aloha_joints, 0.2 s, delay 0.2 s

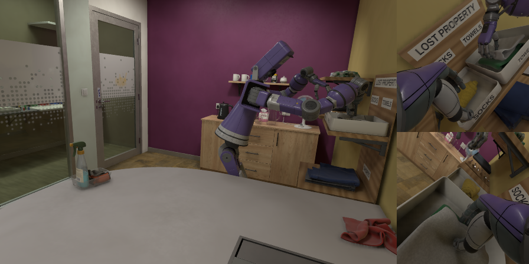R joints 93 27 -36 65 81 -95 -50, 594 -146 422, 13 0 -99, 20 98 3, 37, tips 15 21 124, 21 72 125, 4 73 125, -13 73 122. L joints 94 41 -38 110 72 -92 24, 499 118 513, 15 -10 -98, -82 54 -18, 47, tips 15 -16 124, 21 -78 125, 4 -78 125, -12 -78 121. Torso joints 495. Base. Camera -28 -1705 617, -18 96 -22, 98 19 4
[1.643, 0.713, -0.657, 1.923, 1.252, -1.603, 0.411, 0.49, 0.015, -0.016, 0.124, 0.021, -0.078, 0.125, 0.004, -0.078, 0.125, -0.012, -0.078, 0.121, 1.617, 0.463, -0.621, 1.143, 1.412, -1.663, -0.874, 0.38, 0.015, 0.021, 0.124, 0.021, 0.072, 0.125, 0.004, 0.073, 0.125, -0.013, 0.073, 0.122, 0.495, 0.000, 0.000, 0.000]

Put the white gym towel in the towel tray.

[1.643, 0.713, -0.657, 1.923, 1.252, -1.602, 0.411, 0.49, 0.015, -0.016, 0.124, 0.021, -0.078, 0.125, 0.004, -0.078, 0.125, -0.013, -0.079, 0.121, 1.617, 0.452, -0.621, 1.138, 1.411, -1.658, -0.869, 0.49, 0.015, 0.015, 0.124, 0.021, 0.078, 0.125, 0.004, 0.079, 0.125, -0.013, 0.079, 0.122, 0.495, 0.000, 0.000, 0.000]
